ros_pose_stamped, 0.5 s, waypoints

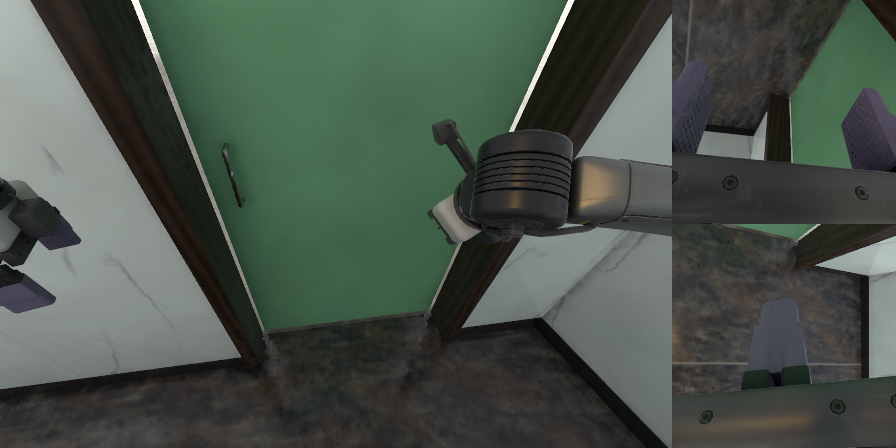R 522 -239 1249, 60 -20 -77, 23 -88 41, 0. L 516 329 1239, 1 -1 -100, 98 20 1, 94. Base. Head -9 43. Camera 240 -13 1524, 72 -11 -68, -15 -99 0
right_pose: {position: {x: 0.5224, y: -0.2394, z: 1.2485}, orientation: {x: 0.924, y: 0.179, z: 0.296, w: 0.164}}
right_gripper: {position: 0.0000}
left_pose: {position: {x: 0.5161, y: 0.3285, z: 1.2392}, orientation: {x: 0.633, y: 0.774, z: -0.001, w: 0.006}}
left_gripper: {position: 0.0940}
base: {forward: 0.0000, left: 0.0000, turn_left: 0.000}
head: {pan: -0.149, tilt: 0.748}

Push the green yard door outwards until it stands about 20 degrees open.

right_pose: {position: {x: 0.5252, y: -0.2394, z: 1.2495}, orientation: {x: 0.923, y: 0.178, z: 0.300, w: 0.165}}
right_gripper: {position: 0.0014}
left_pose: {position: {x: 0.5188, y: 0.3289, z: 1.2408}, orientation: {x: 0.633, y: 0.774, z: 0.000, w: 0.007}}
base: {forward: 0.0977, left: -0.0015, turn_left: 0.123}
head: {pan: -0.148, tilt: 0.747}
